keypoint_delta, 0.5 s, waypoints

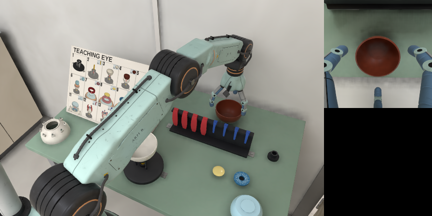R 233 753 793, 1 100 -1, -54 1 84, 130, tips 0 -73 147, 63 36 147, -63 36 147. Base. Camera 1646, -4 70 72, 100 6 0

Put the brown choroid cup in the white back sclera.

R498533500503499496498499504t500500500i500500500m500500500
